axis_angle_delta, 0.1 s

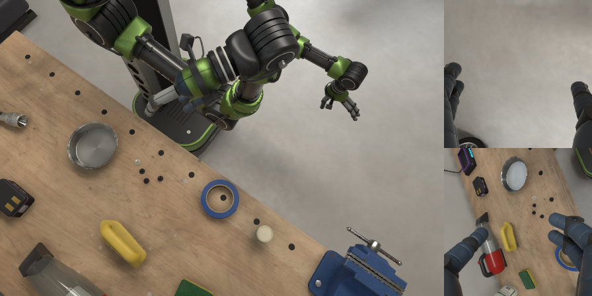R 389 -334 1219, -45 -41 -79, 28 78 -56, 72, tips 0 -45 146, 12 44 147, -12 44 147. L 727 221 640, 48 0 -88, -88 0 -48, 126, tips 0 75 145, 12 -74 147, -12 -74 147. Camera 620 -477 1749, -17 24 -96, 81 58 0

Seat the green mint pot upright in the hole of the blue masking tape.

right position: 4.6 -1.1 -2.5; rotation: 0.08 0.47 0.88 13.6; gripper: 7.3; thumb: 0.0 -0.1 0.0; index: 0.0 0.1 0.0; middle: 0.0 0.1 0.0
left position: 0.0 0.0 0.0
